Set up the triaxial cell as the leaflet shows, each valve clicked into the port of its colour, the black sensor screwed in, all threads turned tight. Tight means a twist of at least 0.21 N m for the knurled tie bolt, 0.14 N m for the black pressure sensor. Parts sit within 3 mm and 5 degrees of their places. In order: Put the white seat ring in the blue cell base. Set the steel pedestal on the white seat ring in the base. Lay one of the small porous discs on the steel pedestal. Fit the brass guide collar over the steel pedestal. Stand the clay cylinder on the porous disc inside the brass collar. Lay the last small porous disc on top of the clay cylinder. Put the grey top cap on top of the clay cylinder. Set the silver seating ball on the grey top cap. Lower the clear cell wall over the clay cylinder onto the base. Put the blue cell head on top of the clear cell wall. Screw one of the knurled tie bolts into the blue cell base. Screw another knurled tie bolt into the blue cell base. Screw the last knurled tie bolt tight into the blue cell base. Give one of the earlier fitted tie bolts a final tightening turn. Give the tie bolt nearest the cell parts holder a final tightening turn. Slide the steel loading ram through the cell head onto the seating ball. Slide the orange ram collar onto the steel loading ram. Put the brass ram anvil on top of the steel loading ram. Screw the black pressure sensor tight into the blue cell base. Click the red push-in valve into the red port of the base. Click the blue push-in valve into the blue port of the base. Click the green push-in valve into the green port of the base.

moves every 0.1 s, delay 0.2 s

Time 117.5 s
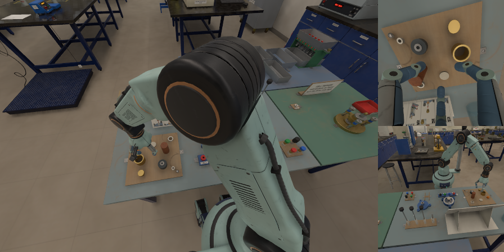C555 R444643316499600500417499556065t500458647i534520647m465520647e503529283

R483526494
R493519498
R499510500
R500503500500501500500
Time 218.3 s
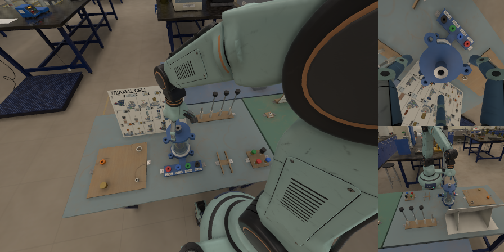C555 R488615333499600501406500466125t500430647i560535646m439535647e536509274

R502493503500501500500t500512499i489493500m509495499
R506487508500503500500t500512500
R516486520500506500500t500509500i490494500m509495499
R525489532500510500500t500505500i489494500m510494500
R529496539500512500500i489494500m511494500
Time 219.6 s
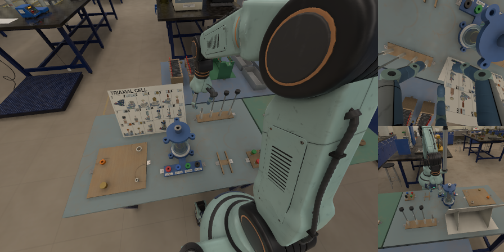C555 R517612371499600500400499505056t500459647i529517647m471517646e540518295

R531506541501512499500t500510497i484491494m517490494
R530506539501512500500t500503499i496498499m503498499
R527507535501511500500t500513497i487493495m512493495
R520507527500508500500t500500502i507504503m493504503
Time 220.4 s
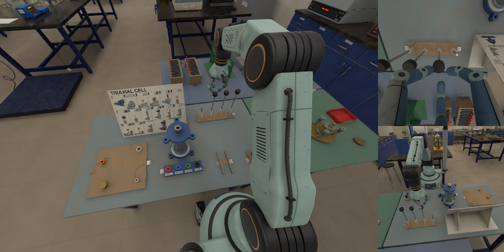C555 R538617399499600500406499535038t500472646i523513646m477514646e546534315

R500500500
R500501500
R502506496
R503511492
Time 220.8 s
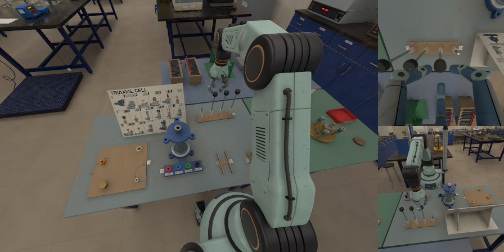C555 R539617400500600501406499535042t500471646i525514646m475515646e546534315

R502514494
R501515497
R500510499
hold
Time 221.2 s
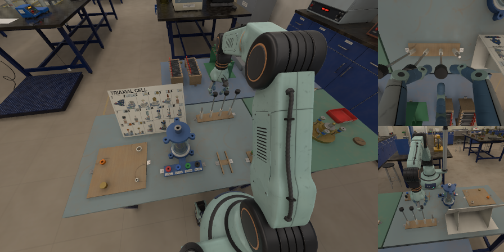C555 R539622398500600501406499535042t500471646i525514646m475515646e546534315

hold
Rt500504500i496498500m504498500
hold
Rt500505500i496498500m504498500
Rt500504500i496498500m504498500
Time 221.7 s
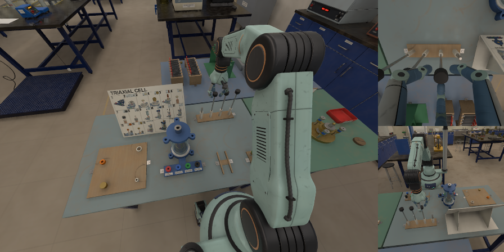C555 R539624397500600501406499535038t500473646i523513646m476514646e546534315

Rt500504500i496498500m504498500
Rt500504500i496498500m504497500
Rt500504500i496497500m504497500
Rt500501500i499499500m501499500
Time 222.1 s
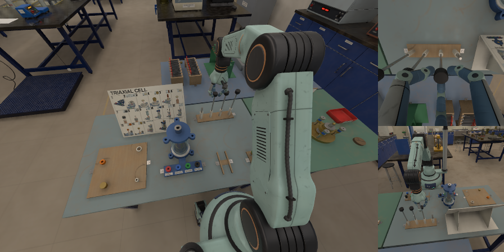C555 R539624397500600501406499535028t500478646i519511647m481511646e546534315

Rt500505498i493496497m507496497
Rt500510495i487493493m513493493
Rt500513494i484491491m516491491
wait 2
R500491500
R500480501m515491492
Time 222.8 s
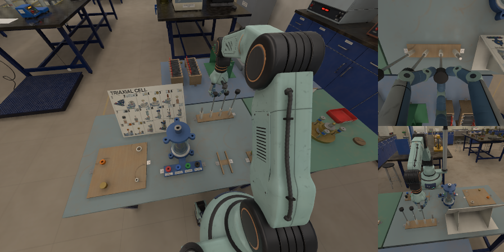C555 R539624397500600501406499535023t500480646i517510646m483510646e546534315

R500466500
R500456500
R500449500
R500447500
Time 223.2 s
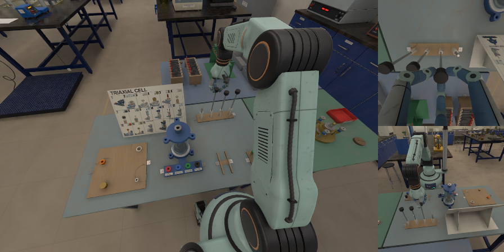C555 R539610397500600501406499535023t500480646i517510646m483510646e547531312

R500447500
R500447501
R500447500
R498448498500500500500
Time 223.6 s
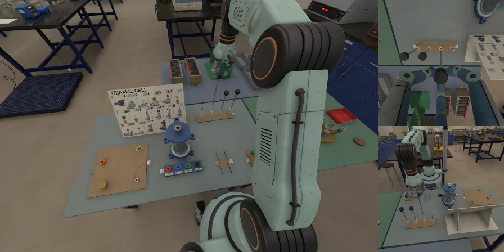C555 R539587397500600501406499535023t500480646i517510646m483510646e547529310

R494449493
R488454487
R480462477
R473472469
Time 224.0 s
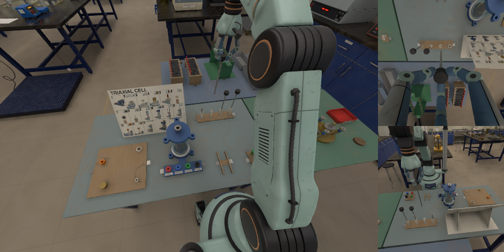C555 R537565394500600501406499535023t500480646i517510646m483510646e546531312

R469482463
R467492461
R466497459
R465499459
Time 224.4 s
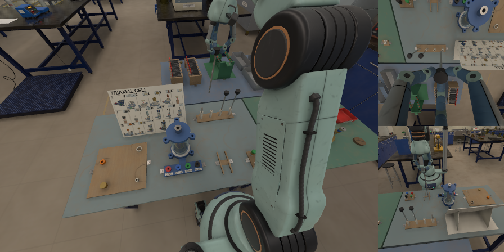C555 R524556379500600501406499535023t500480646i516510646m483510646e542520298

R466500460
R466500460
R466499459
R466499460
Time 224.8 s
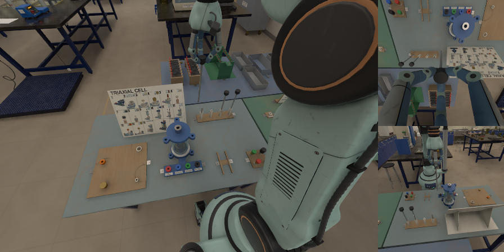C555 R509556361500600501406499535023t500480646i516510646m483510646e540511281

R465499460
R466500460
R466502459
R466505461
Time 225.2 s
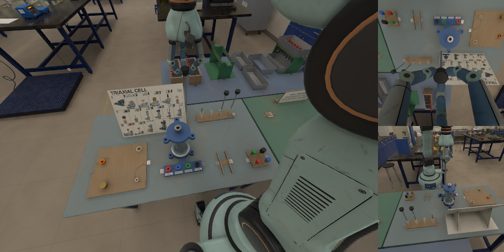C555 R494556343500600501406499535023t500480646i516510646m483510646e541508271

R469512464
R474519469
R483523480
R493523492
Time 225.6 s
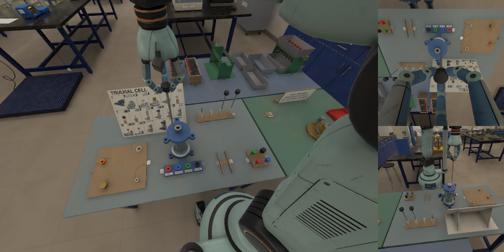C555 R480562327500600501406499535023t500480646i516510646m483510646e541506265

R498517499
R500509500
hold
hold
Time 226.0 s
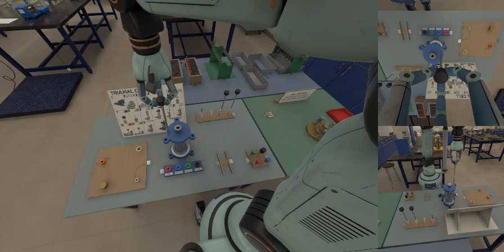C555 R478569325499600500406499535023t500480646i516510646m483510646e541506264

hold
R499500500
R498501499
R496501497
R496501497
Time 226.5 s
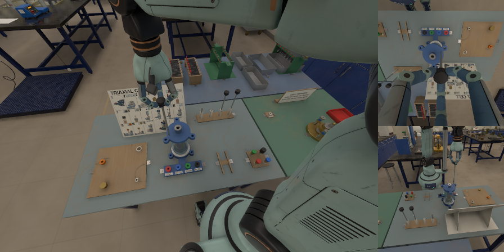C555 R478569325499600500406499535023t500480646i516510646m483510646e541506264

R496501497
R496501497
R496501497
R496501497
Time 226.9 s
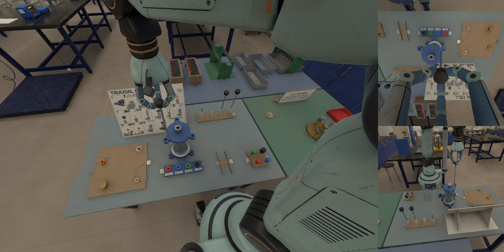C555 R476570324499600501406499535023t500480646i516510646m483510646e541506265

R496501497
R496501497
R497501498
R499503499
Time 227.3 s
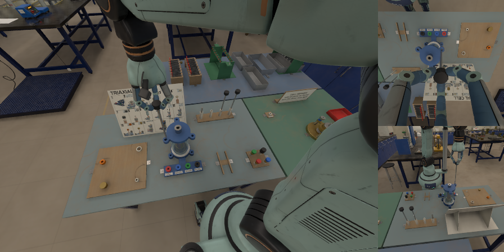C555 R474570322499600500406499535023t500480646i516510646m483510646e540506265

R500504499
R500504500
R500504500
R500504500
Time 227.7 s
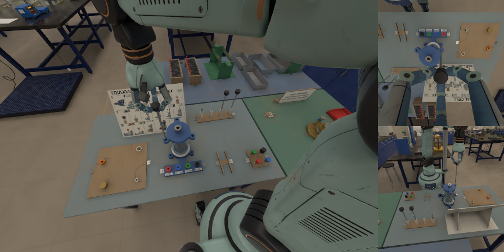C555 R474572322499600500406499535023t500480646i516510646m483510646e540506265

R500504500
R500504500
R500503500
hold
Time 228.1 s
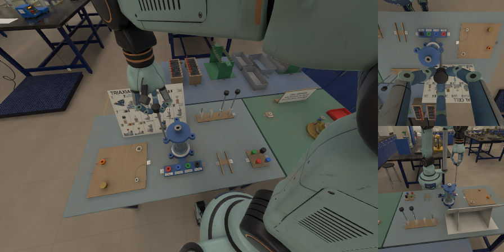C555 R474574322499600500406499535023t500480646i516510646m483510646e540506265

hold
R500500500
hold
R500504500
R500512500
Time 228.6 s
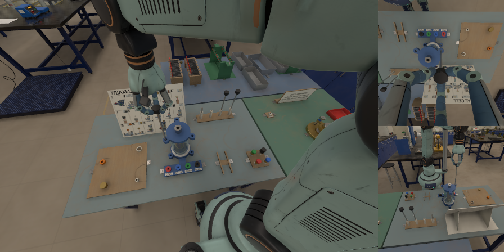C555 R474575322499600500406499535023t500480646i516510646m483510646e540506265

R501524500i486491493
R501537499
R501545499
R501549499
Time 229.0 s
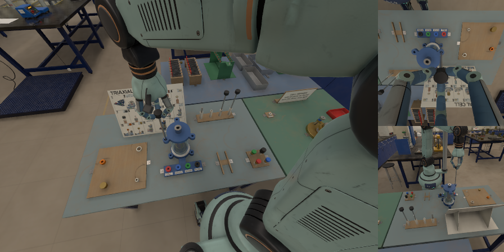C555 R474585322499600500406499535023t500480646i517510646m483510646e539507266

R501550499
R501550500
R501542500
R501531499500499500500
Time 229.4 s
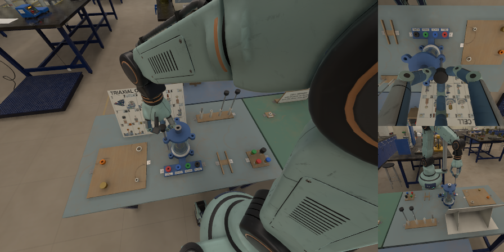C555 R474607322499600500406499535023t500480646i517510646m483510646e535508270

R501521499
R500513500500500500500
R500506500
hold
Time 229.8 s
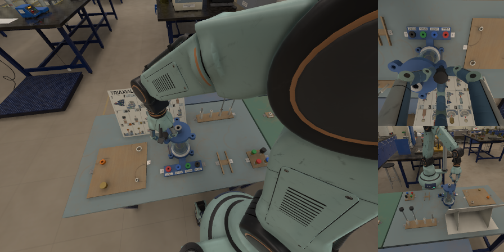C555 R474617322499600500406499535023t500480646i517510646m483510646e531510273

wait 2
R500500500
R500501500
R500503500
R500504500
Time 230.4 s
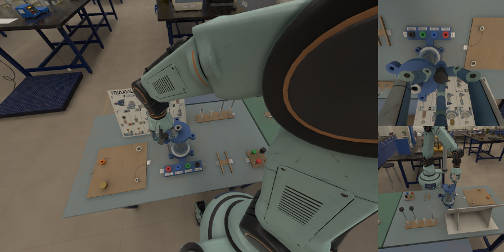C555 R474618322499600500406499535023t500480646i517510646m483510646e531510273

R500504500
R500504500
R500504500
R500504500m514490492
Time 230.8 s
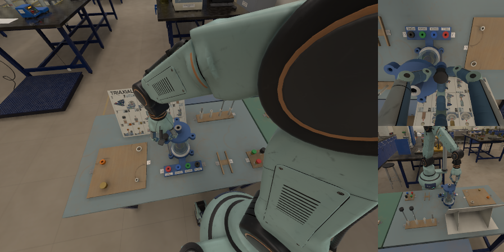C555 R474620322499600500406499535023t500480646i517510646m483510646e530510274

R501499500
hold
Ri485490492m514489492
hold
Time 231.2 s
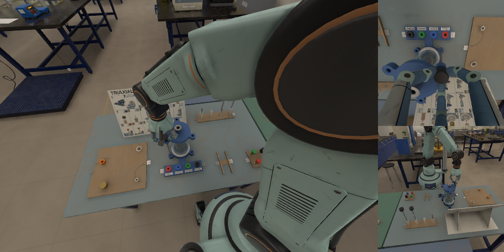C555 R474620321499600500406499535023t500481646i517510646m483511646e530511274

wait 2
R502500501500522500500t500512494i483490490m515488491
R502500501500545500500i482490490m516488490
R501500501500553499500t500513494
R501500501500553499500
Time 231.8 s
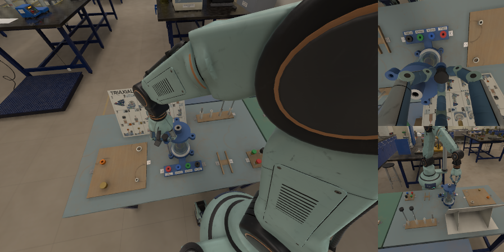C555 R474620322499600500422499563023t500481646i518510646m484511646e531510274

R502499501500553500500
R502499501500554500500
R502500501500554500500
R502500500500554500500
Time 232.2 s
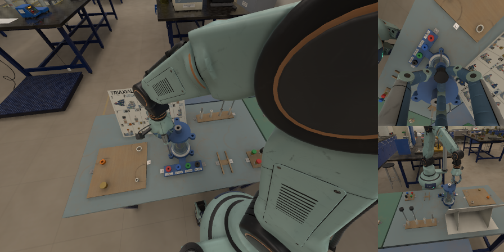C555 R474620322499600500490500600023t500481646i518509646m484510646e530511274

R502500500500554500500
R502500501500554499500t500514493i480492490m515488491
R502500500500554499500
R501500500500553500500
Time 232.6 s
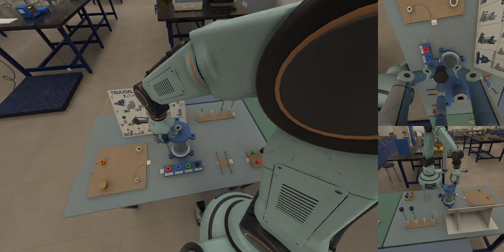C555 R474620322499600500565501576023t500480646i517509646m484510646e530511274

R502500500500554500500
R502500500500555499500
R501500500500554499500i483493491m516490491
R501500500500550500500
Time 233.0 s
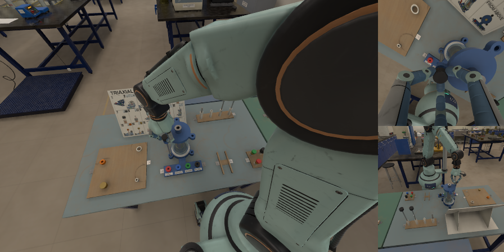C555 R474620322499600500600501506023t500479646i516509646m483509646e531510274

R501500500500532500500
hold
hold
hold
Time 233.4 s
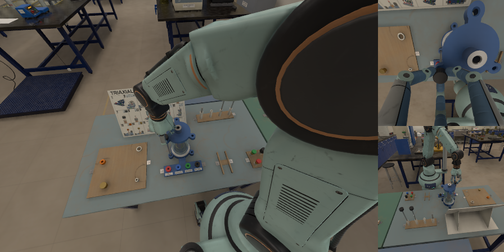C555 R474620322499600501591502459023t500480646i516510646m482509646e530510274

R501500500500497500500t500508497i492495496m509495496
R501500500500490500500t500500501i500499500m501500500
R501499500500471499500t500498500i502501500m498501500
R500499501500452499500t500497500i503502500m498502500
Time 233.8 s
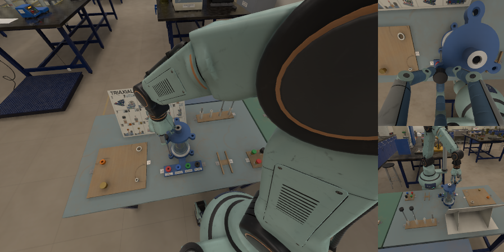C555 R474620322498600501594502465025t500479647i516510646m481509646e531510274

R499500501500443500500t500498499
R499499501500442500500m499501500
R500499500500442500500i502501500m499501500
R500500500500443500500i503501500m499501500
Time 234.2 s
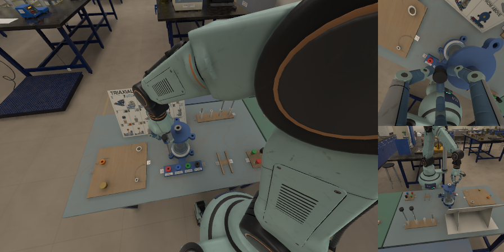C555 R474620322499600501591500542031t500476646i519512646m479511646e530511274

R500500500500443500500m499502500
R500500500500443500500t500499500
R500500500500443500500
R500500500500442500500
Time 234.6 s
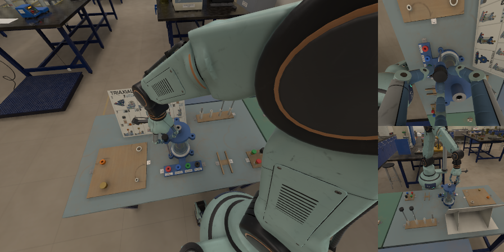C555 R474620322499600501528499596034t500475646i521513646m478512646e530510274

R500500500500442500500
R500500500500442500500
R500500500500442500500
R500500500500442500500
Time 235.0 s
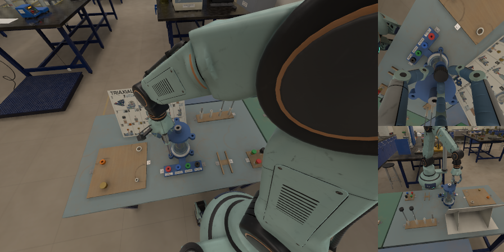C555 R474620322499600501444499583035t500475646i521513646m478513646e530510274

R500500500500442500500
R500500500500442500500
R500500500500442500500
R500500500500443500500
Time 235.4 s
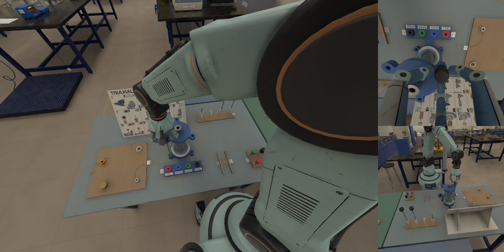C555 R474620322498600501400498510035t500475646i521513646m478513646e531510274

R500500500500443500500
R500500500500442500500
R500500500500442500500
R500500500500443500500
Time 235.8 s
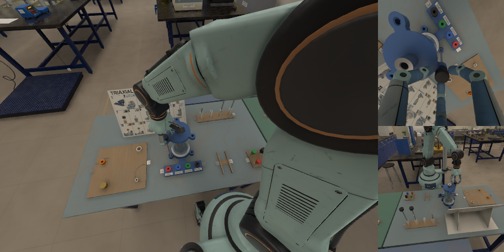C555 R474620322499600500428499430035t500475646i521513646m478513646e530511274

R499500500500442500500
R499500500500442500500
R500500500500443501500
R501500500500447501500
